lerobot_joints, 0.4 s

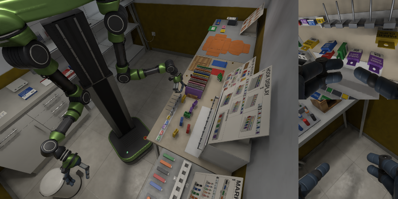R joints 46 -17 114 52 -85 50, 430 -400 195, 60 -22 -77, -34 -94 0, 64, tips 0 -41 145, 12 40 146, -12 40 146. L joints 56 -15 114 2 -67 -125, 347 471 170, 51 -23 -83, -11 94 -33, 16, tips 0 17 129, 12 -16 131, -12 -16 131. Torso joints 811. Base. Camera 829 -101 996, -55 32 -77, 61 78 -12
{"right_j1.pos": 45.7, "right_j2.pos": -16.6, "right_j3.pos": 113.6, "right_j4.pos": 52.4, "right_j5.pos": -85.0, "right_j6.pos": 50.1, "right_grip.pos": 51, "right_thumb_x.pos": 0.0, "right_thumb_y.pos": -41.1, "right_thumb_z.pos": 145.2, "right_index_x.pos": 11.5, "right_index_y.pos": 40.0, "right_index_z.pos": 146.3, "right_middle_x.pos": -11.5, "right_middle_y.pos": 40.0, "right_middle_z.pos": 146.3, "left_j1.pos": 56.0, "left_j2.pos": -14.8, "left_j3.pos": 114.0, "left_j4.pos": 1.8, "left_j5.pos": -67.2, "left_j6.pos": -124.5, "left_grip.pos": 13, "left_thumb_x.pos": 0.0, "left_thumb_y.pos": 17.2, "left_thumb_z.pos": 129.3, "left_index_x.pos": 11.5, "left_index_y.pos": -15.9, "left_index_z.pos": 130.8, "left_middle_x.pos": -11.5, "left_middle_y.pos": -15.9, "left_middle_z.pos": 130.8, "t1.pos": 810.9, "forward.pos": 0.0, "left.pos": 0.0, "turn_left.pos": 0.0}

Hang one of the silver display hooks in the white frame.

{"right_j1.pos": 45.7, "right_j2.pos": -16.5, "right_j3.pos": 113.6, "right_j4.pos": 52.4, "right_j5.pos": -85.0, "right_j6.pos": 50.1, "right_grip.pos": 51, "right_thumb_x.pos": 0.0, "right_thumb_y.pos": -41.4, "right_thumb_z.pos": 145.3, "right_index_x.pos": 11.5, "right_index_y.pos": 40.4, "right_index_z.pos": 146.3, "right_middle_x.pos": -11.5, "right_middle_y.pos": 40.4, "right_middle_z.pos": 146.3, "left_j1.pos": 59.5, "left_j2.pos": -10.3, "left_j3.pos": 104.0, "left_j4.pos": -7.5, "left_j5.pos": -72.8, "left_j6.pos": -126.4, "left_grip.pos": 13, "left_thumb_x.pos": 0.0, "left_thumb_y.pos": 17.3, "left_thumb_z.pos": 128.9, "left_index_x.pos": 11.5, "left_index_y.pos": -16.2, "left_index_z.pos": 131.0, "left_middle_x.pos": -11.5, "left_middle_y.pos": -16.2, "left_middle_z.pos": 131.0, "t1.pos": 810.9, "forward.pos": 0.1, "left.pos": -0.1, "turn_left.pos": 0.0}
